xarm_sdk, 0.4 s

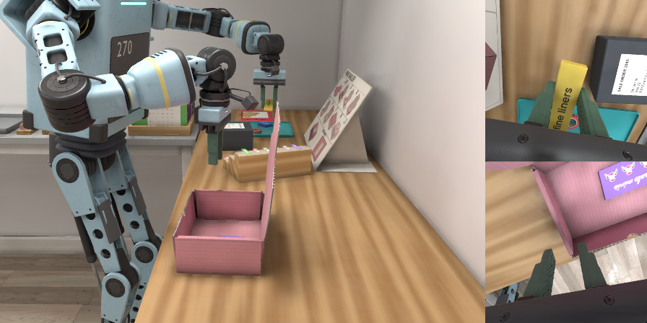R 422 -330 161, -1 0 -100, 1 -100 0, 30. L 440 334 151, -1 0 -100, -99 -12 1, 29. Base. Camera 695 -1345 494, -19 93 -31, 98 21 1
right.set_servo_cartesian([421.6, -329.7, 160.9, 179.7, 0.6, 0.3])
right.set_gripper_position(234)
left.set_servo_cartesian([440.5, 334.0, 151.4, 179.7, 0.2, -83.2])
left.set_gripper_position(221)
base.move(0.0, 0.0, 0.0)

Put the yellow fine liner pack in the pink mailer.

right.set_servo_cartesian([421.7, -329.8, 161.3, 179.7, 0.5, 0.3])
left.set_servo_cartesian([418.0, 217.6, 154.5, 179.3, 0.2, -82.8])
left.set_gripper_position(5)
base.move(0.0, -0.1, 0.0)
